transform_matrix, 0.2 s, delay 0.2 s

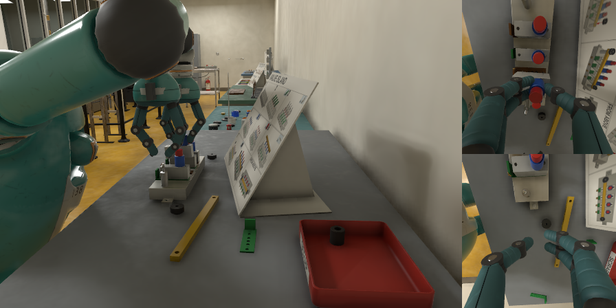R 334 -143 138, 2 0 -100, 95 -30 2, 17, tips 0 -18 145, 12 16 146, -12 16 147. L 393 21 120, 0 0 -100, 95 -31 0, 14, tips 0 15 145, 12 -15 146, -12 -16 146. Base. Camera 321 -855 317, 21 94 -27, 98 -22 -2
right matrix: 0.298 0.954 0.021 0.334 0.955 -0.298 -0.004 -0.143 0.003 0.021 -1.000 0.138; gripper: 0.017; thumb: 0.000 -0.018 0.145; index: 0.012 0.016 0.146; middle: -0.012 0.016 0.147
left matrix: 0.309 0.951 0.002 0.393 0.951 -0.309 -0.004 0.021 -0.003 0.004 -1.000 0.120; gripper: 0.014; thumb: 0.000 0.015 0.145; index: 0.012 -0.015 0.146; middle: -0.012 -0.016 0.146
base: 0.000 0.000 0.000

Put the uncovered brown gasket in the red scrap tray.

right matrix: 0.298 0.953 0.058 0.334 0.954 -0.298 -0.009 -0.028 0.008 0.058 -0.998 0.129; thumb: 0.000 -0.017 0.145; index: 0.012 0.016 0.147
left matrix: 0.309 0.951 0.002 0.446 0.951 -0.309 -0.004 0.068 -0.003 0.003 -1.000 0.185; gripper: 0.000; thumb: 0.000 0.004 0.140; index: 0.012 -0.006 0.143; middle: -0.012 -0.007 0.143
